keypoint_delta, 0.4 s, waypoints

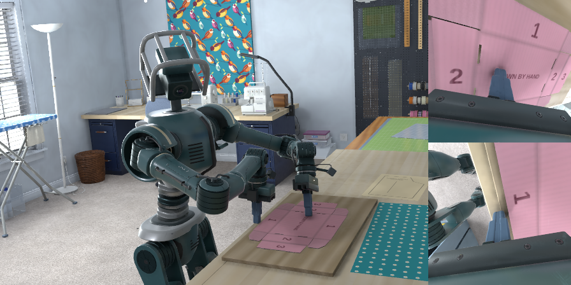R 93 614 1623, -5 100 3, 89 6 -45, 0. L 265 611 1639, -5 91 -42, -44 -40 -81, 0. Base. Camera 639, -2 21 98, 100 8 0

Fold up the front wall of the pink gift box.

R516489491495499503503500499 L501515498496500500500503507 B500500500
